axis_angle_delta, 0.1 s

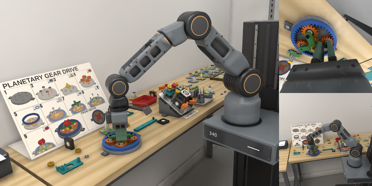R 528 -193 56, 0 0 -100, 57 82 0, 14. Base. Camera 1014 541 482, -59 -75 -29, -77 64 -7

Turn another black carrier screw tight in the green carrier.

position: 0.3 0.1 0.0; rotation: -0.88 0.08 -0.46 0.3; gripper: 0.2
base: 0.0 0.0 0.0
